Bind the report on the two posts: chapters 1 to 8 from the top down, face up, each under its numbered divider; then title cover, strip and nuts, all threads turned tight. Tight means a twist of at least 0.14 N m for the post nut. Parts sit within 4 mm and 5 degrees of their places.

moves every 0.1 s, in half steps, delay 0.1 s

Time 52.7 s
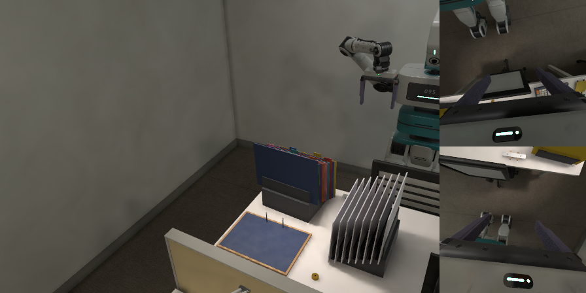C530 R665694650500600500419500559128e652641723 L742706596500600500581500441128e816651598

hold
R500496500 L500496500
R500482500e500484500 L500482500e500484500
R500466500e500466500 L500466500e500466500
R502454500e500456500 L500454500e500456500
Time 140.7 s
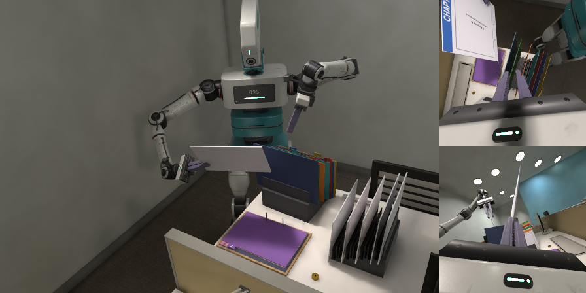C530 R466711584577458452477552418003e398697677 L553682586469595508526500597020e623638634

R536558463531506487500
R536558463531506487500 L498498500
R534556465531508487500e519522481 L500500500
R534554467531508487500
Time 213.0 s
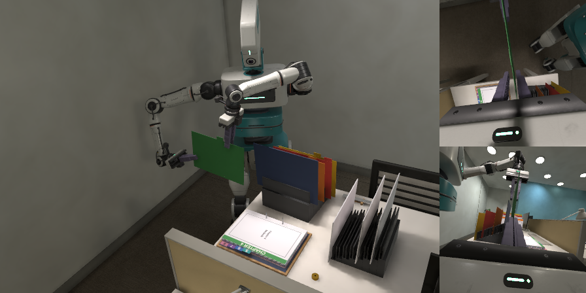C530 R446735641578466447444500417000e390689709 L487705612483598512557500582019e570634628

R531518446523502484500 L546462445500476500500
R540522432528502478500 L552486432502468500500
R540522432528502478500 L554498430502466500500
R539522434528500480500 L554504434500466500500
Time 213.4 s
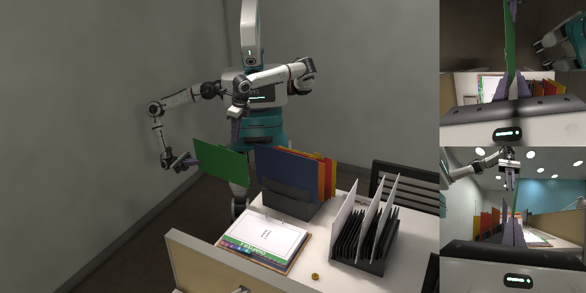C530 R452738631574467442444518419000e392695706 L496695602481598509543500590019e577632628

R537522435528500480500 L554506434498466498500e531498499
R537520435528502480500 L556510434500466498500e527500498
R537520435528502480500e513528470 L557512436500466498500
R537520435528502478500 L559518439500464498500
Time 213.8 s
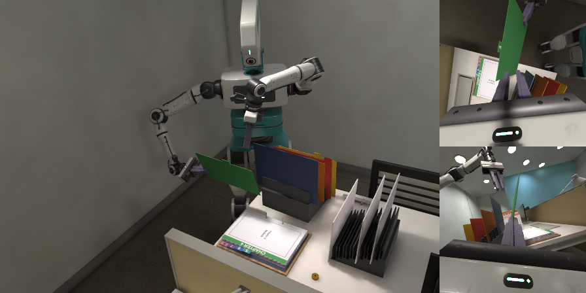C530 R461743617569469434448543426000e395703701 L508696587480598505518499598019e584632627

R535520437528502478500 L558522441500466498500
R532518438528502480500 L558526443498466498500
R532516438528502480500 L558530445498466498500
R532514438528502478500 L558534445500466498500
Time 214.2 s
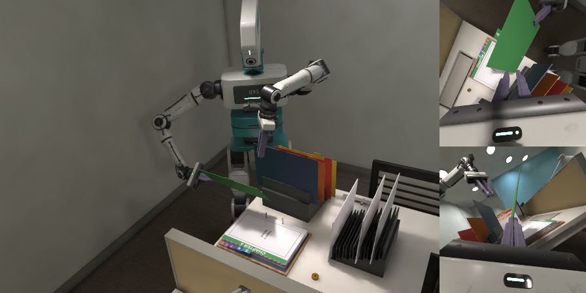C530 R468747603563473427456565438000e398710694 L521701574481598499491499600019e590635625

R530514440528502478500 L560536445500466498500
R530512440526502480500 L559538447500466498500
R532512440526502480500 L555536452498468498500
R532510440528502480500 L533522471498480498500
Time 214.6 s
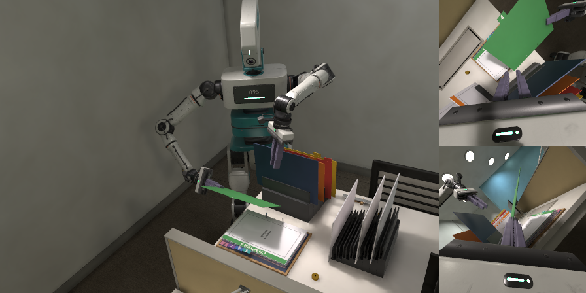C530 R475750589558479421467583454000e403715688 L534709562483598495466498594019e594639623

R530508440528502478500e522512465 L512506490
R530510442528502478500e524512463
R532510442528504480500e526514466
R534510441528504480500
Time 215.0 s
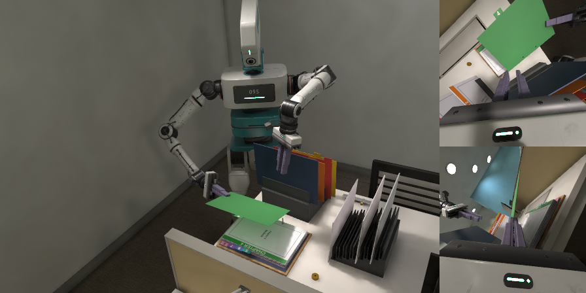C530 R483753576554488417481595474000e408718681 L539712558484598493458499591019e595641623

R534516443526502480500
R535532445524502480500
R534546451521502483500
R521540471514502490500
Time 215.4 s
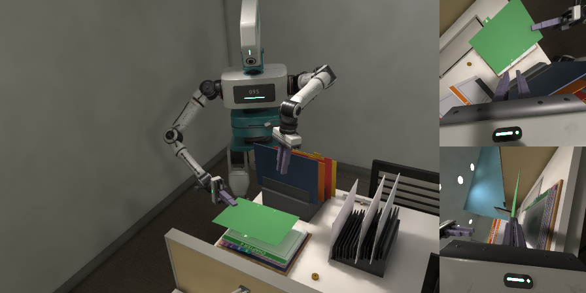C530 R490757563551497414496600494000e416722672 L539712558484599493458500591019e595641623

R506526491
R500514502
R500506502
hold
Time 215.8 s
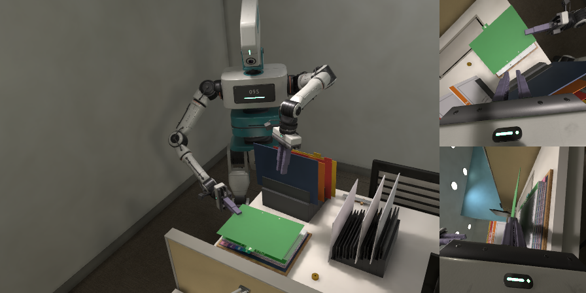C530 R493764559551500414500600500000e421724669 L539712558484599493458500591019e595641623

hold
hold
R510504512 L526480492497498516492
R518510523 L554460483495494530500e588494521
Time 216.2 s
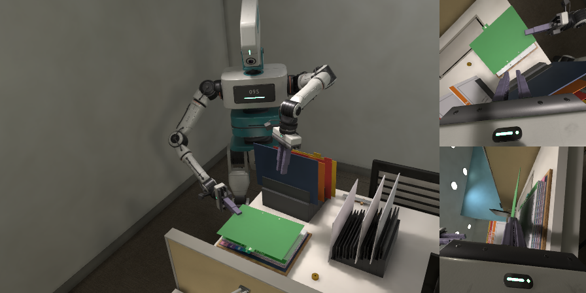C530 R493764559551500414500600500000e421725669 L539711558483598493458499591019e595641623

R522510526 L570454479494492536500e601500529
R515506519 L570458479492492535500
R508508512 L573460478492490535500
R505506507 L579464477490490533500
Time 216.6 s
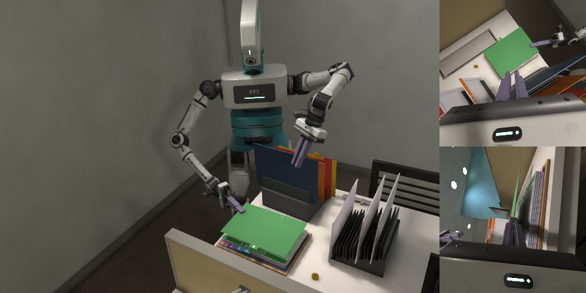C530 R497766564551500414500600500000e422727672 L554702553458590486453492588011e615641628

R503508505 L587472474489488531500
R502510502 L592478473489486531500
R500512500 L596488473488486526500
R500512500 L600498474486486522500
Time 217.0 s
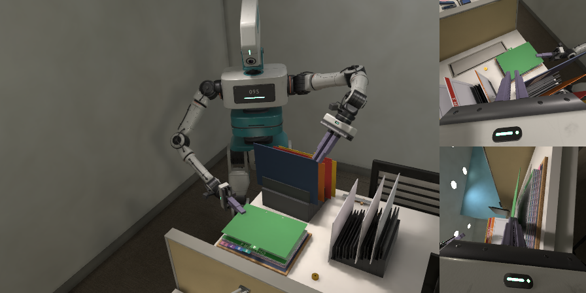C530 R498768565551500414500600500000e422728672 L574696548440576474447487584011e634649636

R500516500 L601504478487484520500e550534539
R500516500 L602506484487484518500e546534540
R500510500 L603508489487484516500e542536541
L605512493486482514500e540530541
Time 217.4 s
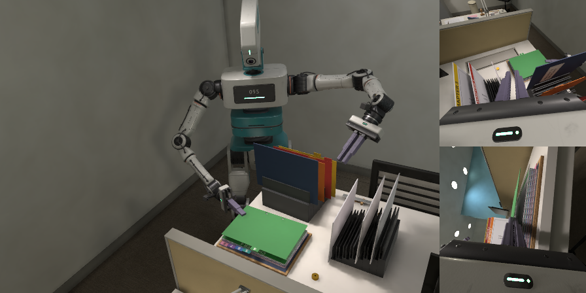C530 R498771565551499414501600500000e424729671 L596696543434563459440488579011e645657645

L604514497486482512500e537530547
L603514503486482510500
L604518507487482508500
L604518509487482506500
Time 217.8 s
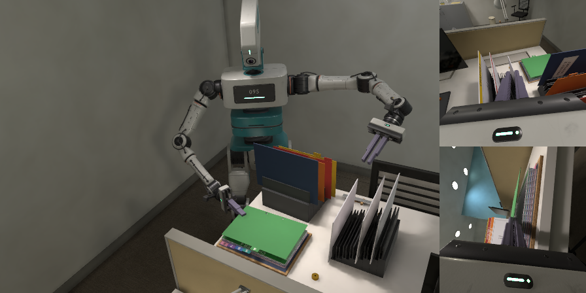C530 R498771565551499414501600500001e424729671 L619699543435552444430490571011e653664654

L604520509487482506500
L600522506487482506500
L594530495487480506500
L580534483487482506500
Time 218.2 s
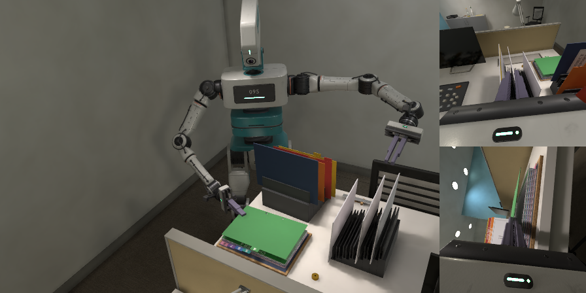C530 R498771565551499414502600500001e424729671 L642704545442542431421493562011e658670663

L543524483491490503500
L508512487
hold
hold
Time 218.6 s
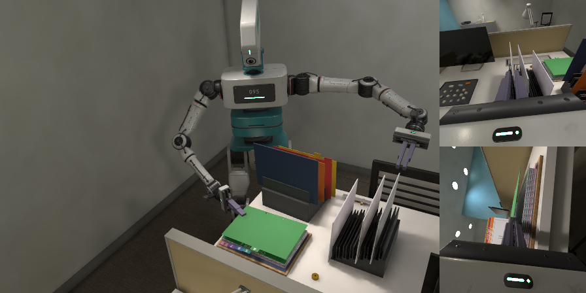C530 R498771565551499414502600500001e424729671 L649708542446538425418495557011e657673661

hold
R500504500501498508500
R500504500500498510500
R500506500500500510500
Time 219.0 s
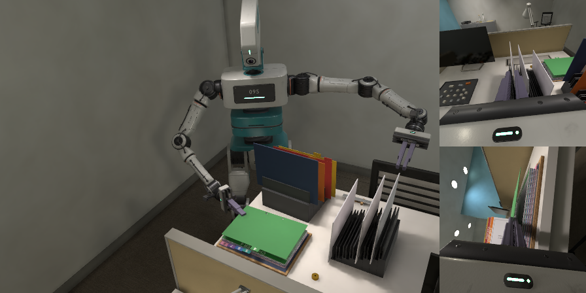C530 R498771565551500414499600499001e424729671 L649708542446538425418495557011e657673661

R500506500500500512500 L499504496
R500504500 L490526484500498500500
R500506500500500510510 L480546472
R500508500503500509509 L477540468
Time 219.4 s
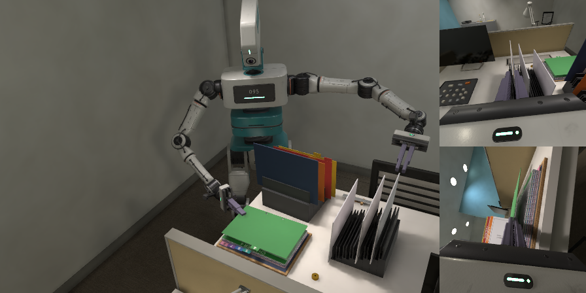C530 R498770565551500414496600498001e424729671 L648712540446538425417495556011e657674660

R500512500 L481524470
L487512480
L494506489500500500489
R498498498499500504500 L495502495
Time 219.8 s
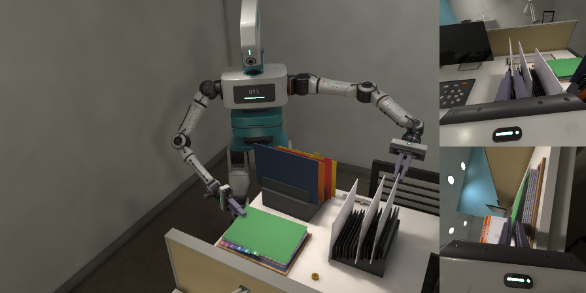C530 R498771565551502414494600499009e424729672 L644717534446538425417495556011e654676654

R498500500
R496500499 L500500498
R494500501
R486498502 L500500500
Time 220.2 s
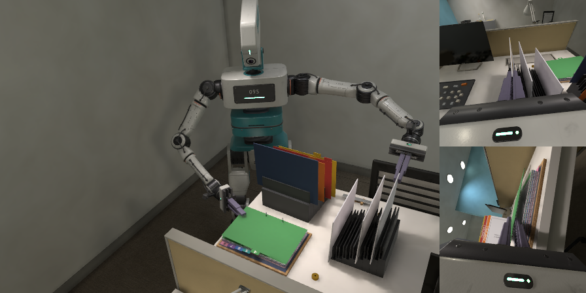C530 R497771565551502414493600498009e423729672 L644717534446538425418495556003e653676653

R475498504
R452498518
R438498532e454472521
R455500525 Le500492500
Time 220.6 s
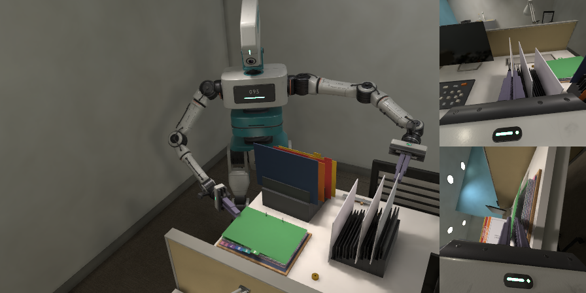C530 R489771568551503414492600499009e419726673 L644717534446538425418495556003e653676653

hold
hold
hold
R476466512489496504511 L502454498
